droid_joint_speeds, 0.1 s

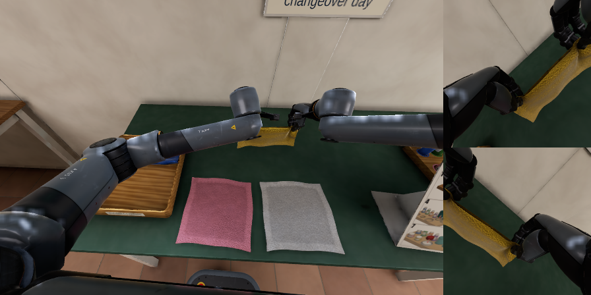R joints 90 77 -112 111 46 -33 76, 638 -235 164, 5 1 -100, 99 12 5, 4, tips 18 40 122, 25 60 125, 6 60 124, -13 54 121. L joints 59 25 -63 93 27 -79 69, 628 -55 163, 5 0 -100, -99 10 -5, 1, tips 17 -42 122, 25 -59 125, 6 -59 125, -13 -53 121. Torso joints 699. Base. Head 4 50. Camera 127 6 629, 64 5 -77, 7 -100 0

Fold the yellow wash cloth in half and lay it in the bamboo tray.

[0.03, -0.11, 0.10, 0.12, -0.02, -0.22, 0.15, 1.00, 0.000, 0.000, 0.000, 0.000, 0.000, 0.000, 0.000, 0.000, 0.000, 0.000, 0.000, 0.000, -0.16, 0.28, 0.10, 0.32, -0.05, -0.04, -0.02, 1.00, 0.000, 0.000, 0.000, 0.000, 0.000, 0.000, 0.000, 0.000, 0.000, 0.000, 0.000, 0.000, 0.000, 0.000, 0.000, 0.00, 0.00, 0.00]
